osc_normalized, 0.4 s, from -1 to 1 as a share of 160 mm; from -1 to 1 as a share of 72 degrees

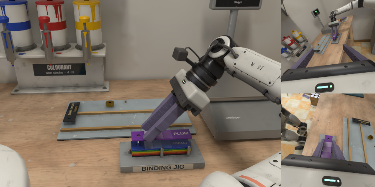R 461 -380 87, 14 63 -77, 98 -22 0, 35. L 362 15 279, 39 -84 -38, -91 -29 -30, 128. Camera -45 -192 458, 85 -28 -44, -31 -95 1

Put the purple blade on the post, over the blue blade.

[0.000, 0.000, -0.089, 0.000, 0.000, 0.000, 0.61, 0.000, 0.000, 0.000, 0.000, 0.000, 0.000, -1.00]
